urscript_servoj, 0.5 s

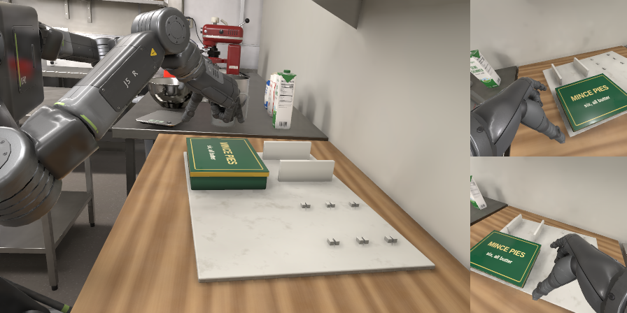R joints 45 53 -21 118 66 -81 56, 475 -218 207, 4 50 -87, 100 -8 1, 71, tips 15 -12 123, 15 103 125, 6 43 74, -10 40 66, -21 39 60. L joints 71 59 -55 108 79 -63 51, 506 190 207, -4 -50 -87, -100 7 0, 72, tips 15 12 123, 15 -106 124, 6 -44 75, -10 -40 66, -22 -39 60. Torso joints 316. Base. Camera 333 -933 375, 24 91 -33, 97 -24 7
servoj([0.7899, 0.9237, -0.3700, 2.0621, 1.1482, -1.4119, 0.9836]) # right
rq_move(67) # right
set_thumb([0.015, -0.012, 0.123]) # right
set_index([0.015, 0.103, 0.125]) # right
set_middle([0.006, 0.043, 0.074]) # right
set_ring([-0.010, 0.040, 0.066]) # right
set_little([-0.021, 0.039, 0.060]) # right
servoj([1.2367, 1.0307, -0.9686, 1.8859, 1.3780, -1.1018, 0.8955]) # left
rq_move(64) # left
set_thumb([0.015, 0.012, 0.123]) # left
set_index([0.015, -0.106, 0.124]) # left
set_middle([0.006, -0.044, 0.075]) # left
set_ring([-0.010, -0.040, 0.066]) # left
set_little([-0.022, -0.039, 0.060]) # left
set_torso([0.316])
set_base([0.000, 0.000, 0.0000])

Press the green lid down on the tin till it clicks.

halt
